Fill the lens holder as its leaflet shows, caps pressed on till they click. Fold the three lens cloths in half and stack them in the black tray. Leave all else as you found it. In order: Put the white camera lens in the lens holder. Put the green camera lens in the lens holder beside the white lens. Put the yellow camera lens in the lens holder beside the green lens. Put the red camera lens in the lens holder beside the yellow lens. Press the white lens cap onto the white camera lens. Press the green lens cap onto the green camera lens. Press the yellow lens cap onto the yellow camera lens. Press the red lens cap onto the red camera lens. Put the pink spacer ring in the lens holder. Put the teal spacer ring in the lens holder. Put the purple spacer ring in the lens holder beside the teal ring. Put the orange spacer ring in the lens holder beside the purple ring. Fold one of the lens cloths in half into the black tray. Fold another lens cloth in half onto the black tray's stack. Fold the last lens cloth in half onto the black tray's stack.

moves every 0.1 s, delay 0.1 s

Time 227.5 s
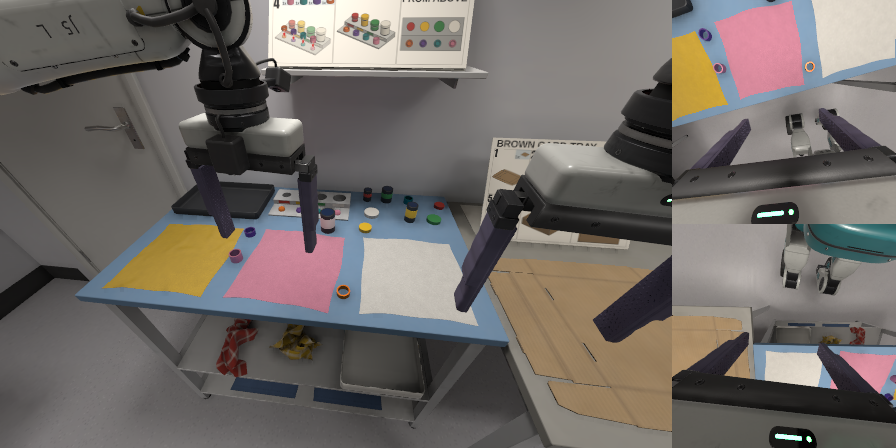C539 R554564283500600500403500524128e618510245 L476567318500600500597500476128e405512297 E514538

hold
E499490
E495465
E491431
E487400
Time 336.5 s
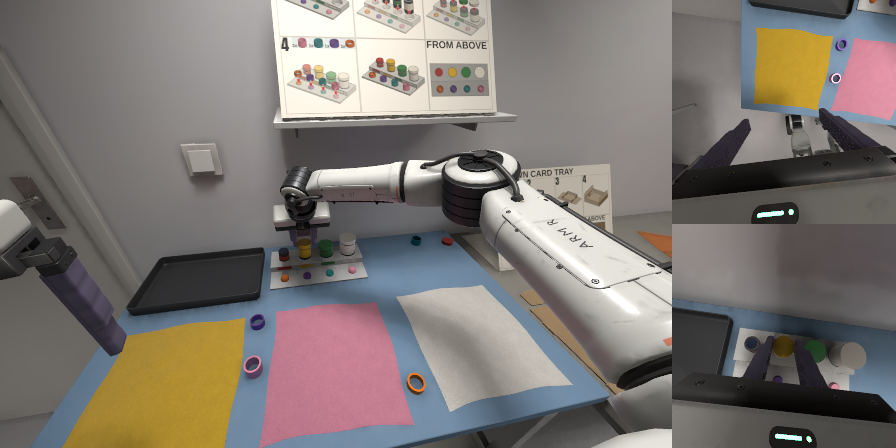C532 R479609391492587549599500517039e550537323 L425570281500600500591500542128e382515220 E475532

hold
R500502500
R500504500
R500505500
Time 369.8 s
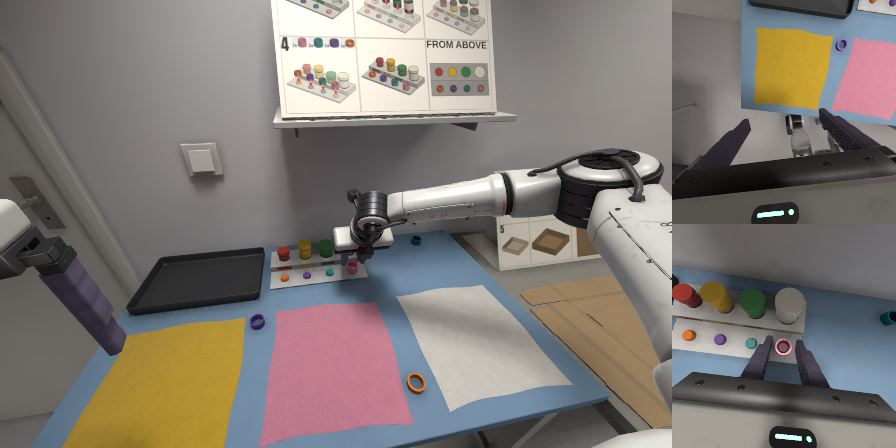C532 R514616379492586549599500516043e586536319 L425570281500600500591500542128e382515220 E475532

hold
R500499500
hold
hold
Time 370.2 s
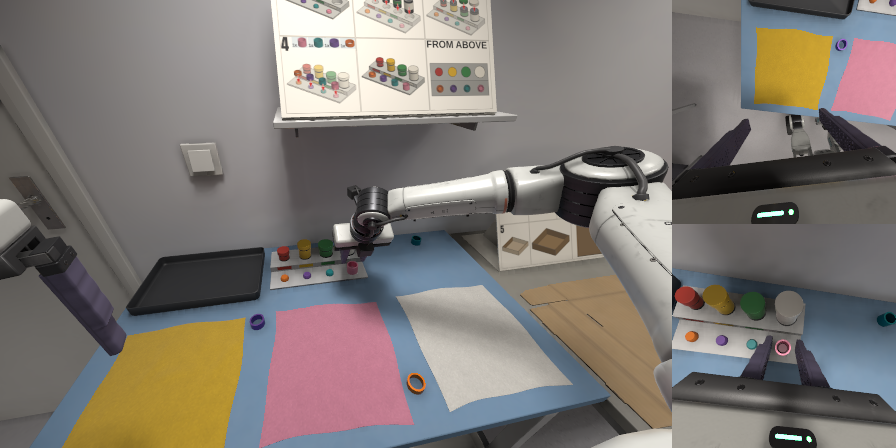C532 R514615379492587549599500516043e586535319 L425570281500600500591500542128e382515220 E475532

R504500501
R509500502500500500503
R517499503e514498494
R525498505500500500506e520498491
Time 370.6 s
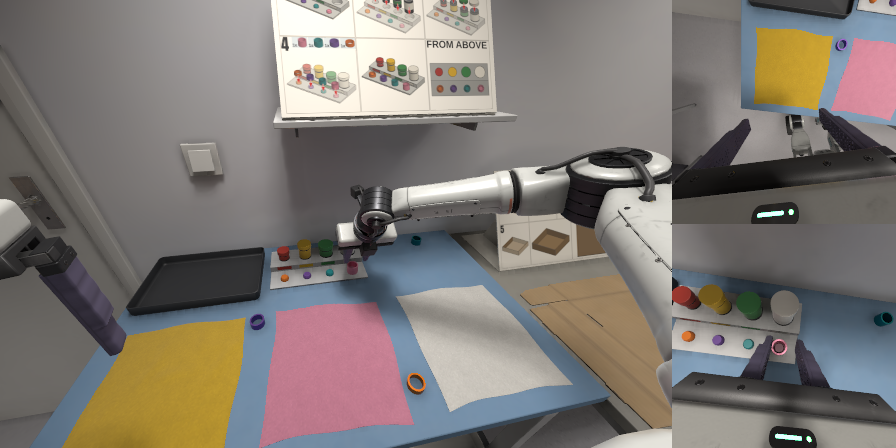C532 R518615380492586550599500516046e589535317 L425570281500600500591500542128e382515220 E475532

R533497507e525501488
R538497510e527503486
R540498515500501500500e523503487
R539499519500502500500
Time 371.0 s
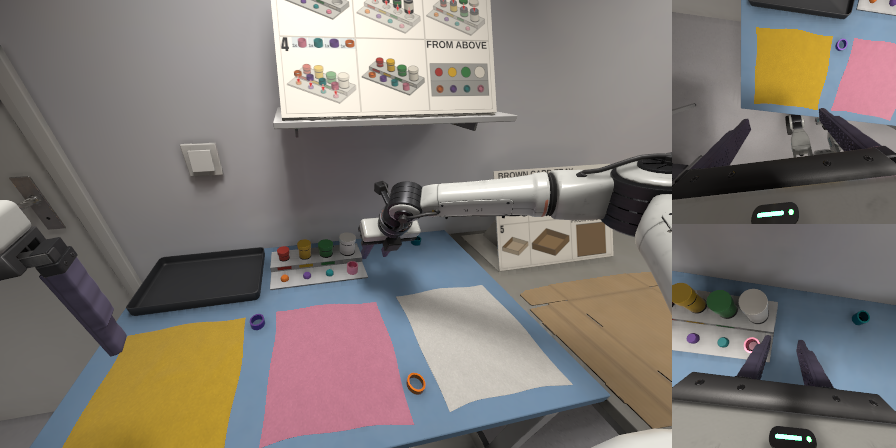C532 R534614385492586550599500516049e600536312 L425570281500600500591500542128e382515220 E475532

R535499524500502500500
R534500527500503499500
R533501529500504499500
R533502530500504500500
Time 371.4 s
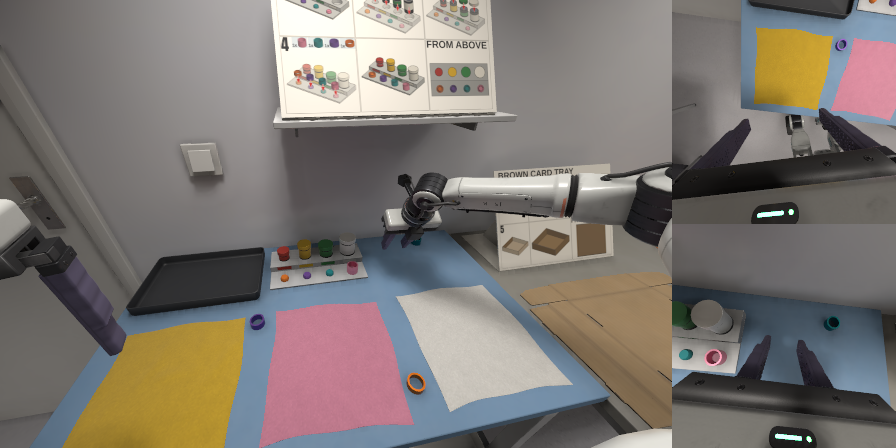C532 R549613396494587550599500512049e603538310 L425570281500600500591500542128e382515220 E475532

R532502529500503500500
R531501528501503500500e496501503
R528501525501503500500
R524500522500503500500
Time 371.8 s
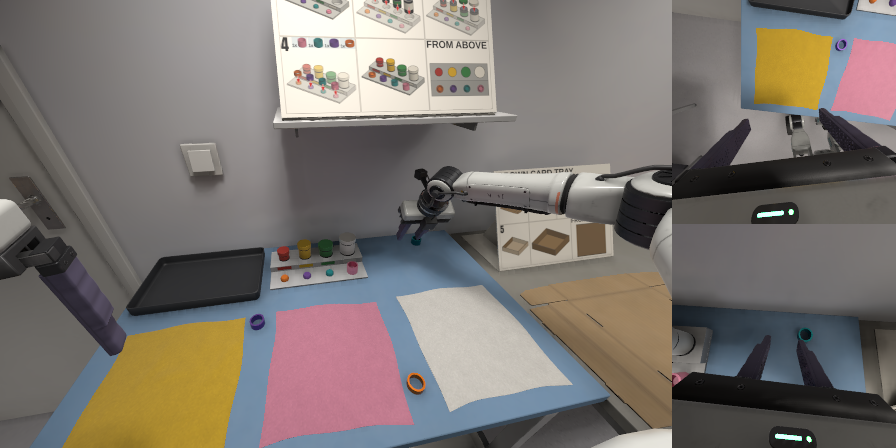C532 R561614407496587550600500508049e602539310 L425570281500600500591500542128e382515220 E475532

R519501518
R515501514501502499500
R511504510
R507507507
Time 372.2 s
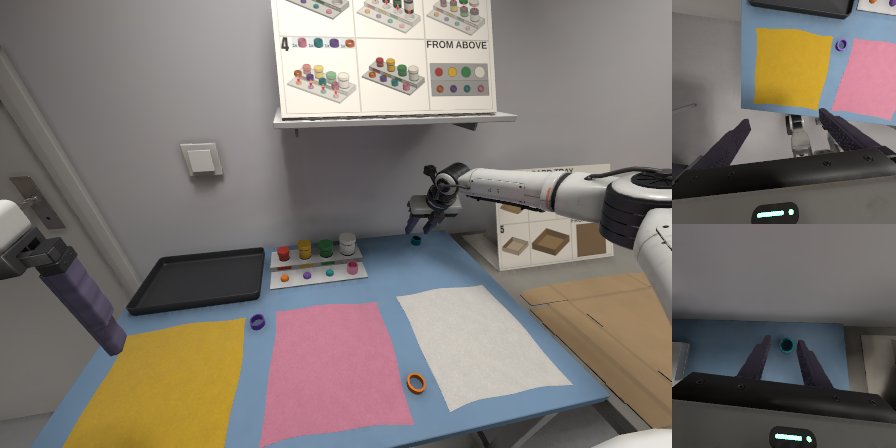C532 R569615414498587550600500504049e599541313 L425570281500600500591500542128e382515220 E475532

R504511504
R502513501
R501514500
R500513500
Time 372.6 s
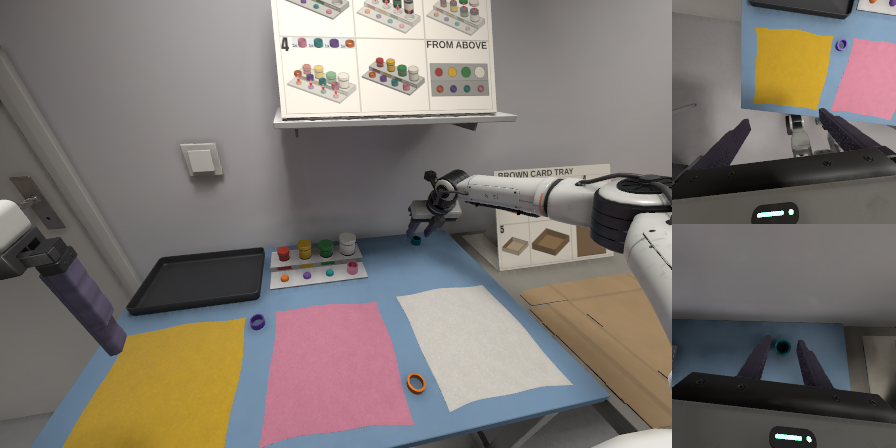C532 R571620415498587550600500504049e598542313 L425570281500600500591500542128e382515220 E475532

R499511500
R500507500
hold
R500501500
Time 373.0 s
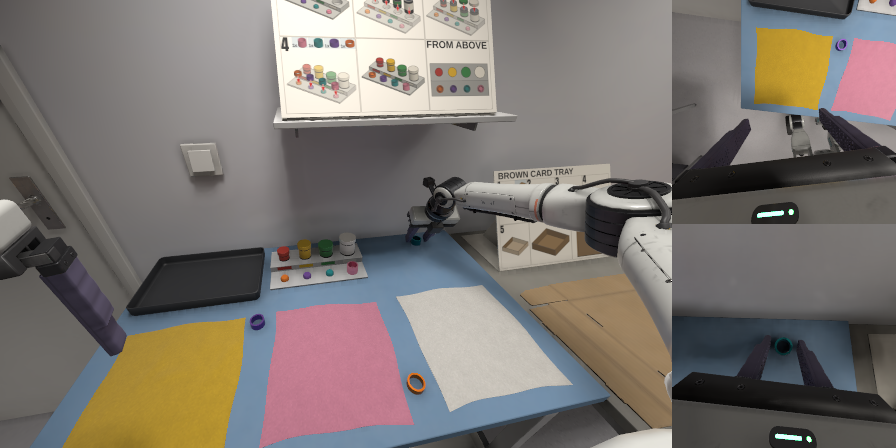C532 R571624415498587550600500504049e597544314 L425570281500600500591500542128e382515220 E475532

R500500500500500500460
R500500500500500500460
R500500500500500500460
R500500500500500500464
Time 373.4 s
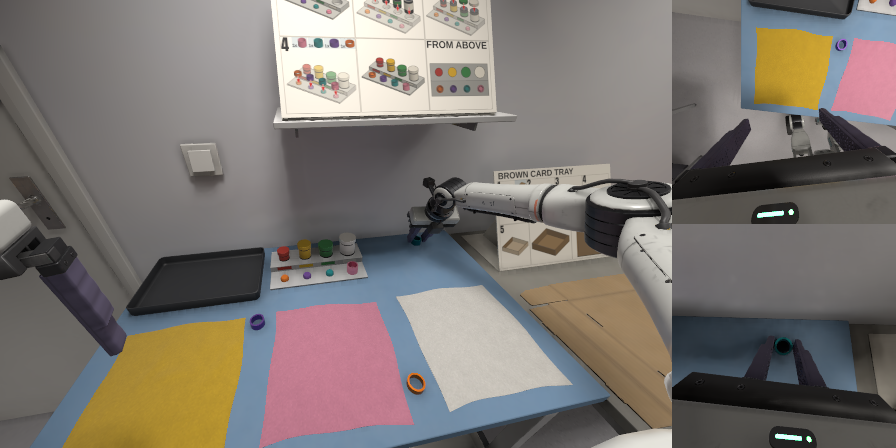C532 R570624415498586550600500504031e597544314 L425570281500600500591500542128e382515220 E475532

hold
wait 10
R500495500
R500490500
R500485499
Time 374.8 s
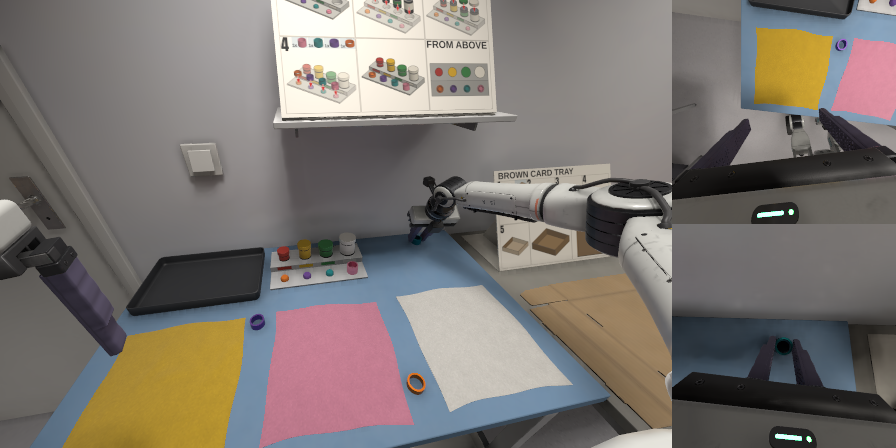C532 R570623415498586550600500504031e598544314 L425570281500600500591500542128e382515220 E475532

R499482498
R496484496
R493489492
R488495487500499500500
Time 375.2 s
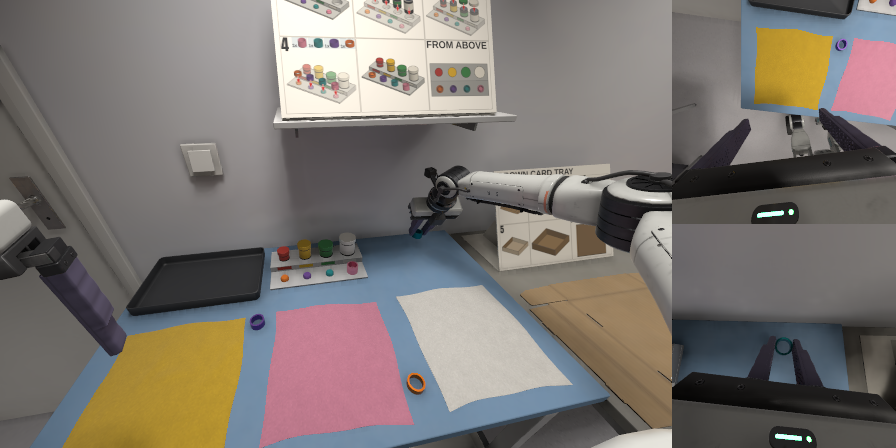C532 R569615413498586550600500504031e600541312 L425570281500600500591500542128e382515220 E475532

R483498481499498500500e508492493
R477498474499497501500
R471497468500497501500
R470498465500496500500
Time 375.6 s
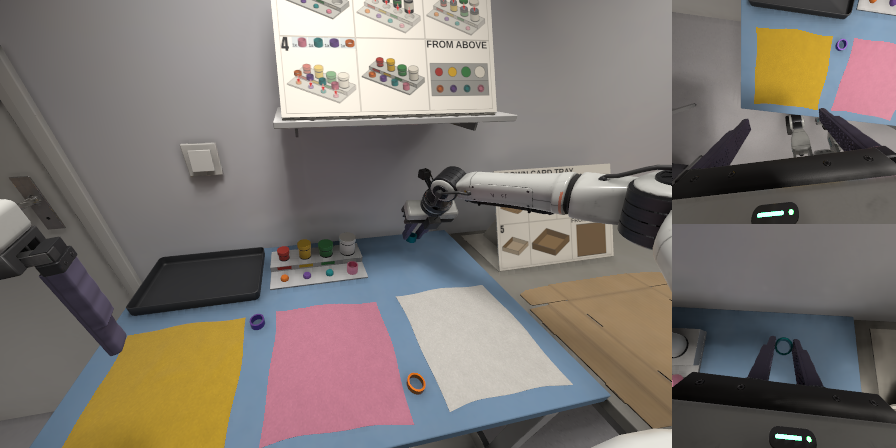C532 R561614404496586550600500507031e603539310 L425570281500600500591500542128e382515220 E475532

R469498464499496500500
R468498465499496500500
R467498465499497500500
R466499467499497500500e495494503
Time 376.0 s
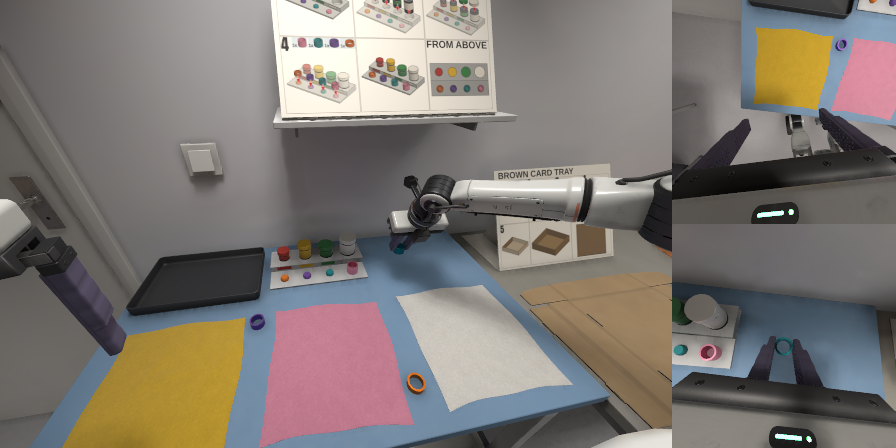C532 R547613389494586550599500513031e607538307 L425570281500600500591500542128e382515220 E475532

R463499470500497500500e491493506
R460499474e483493511
R458499478499499500500e478494514
R457500481e472494516
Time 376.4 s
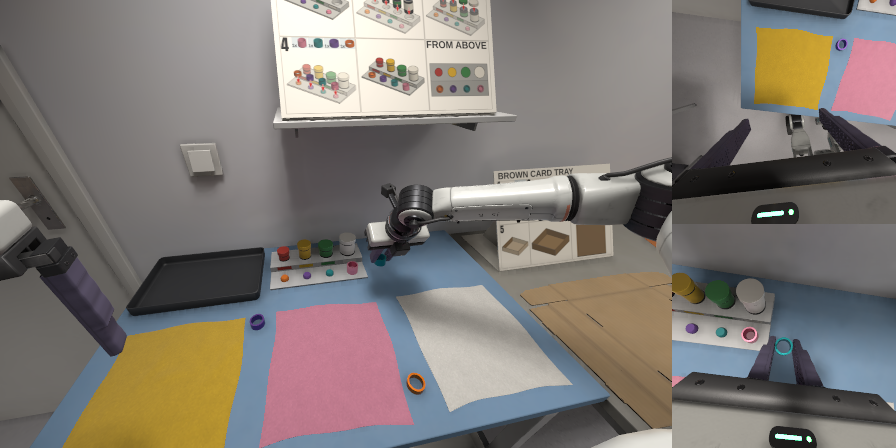C532 R528613375492586550599500516031e599535312 L425570281500600500591500542128e382515220 E475532

R458501483e469494516
R463501487e472495513
R467501489
R470505492
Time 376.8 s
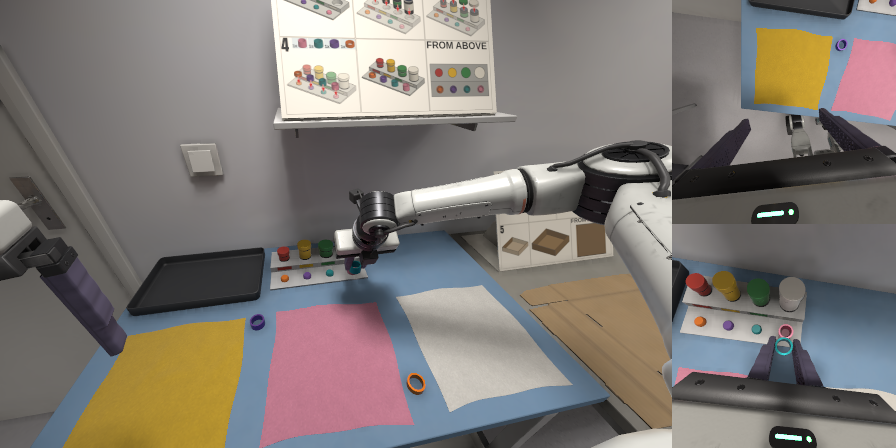C532 R513613370492587549599500516031e589533317 L425570281500600500591500542128e382515220 E475532

R473509495
R477511498
R482510500
R488507500
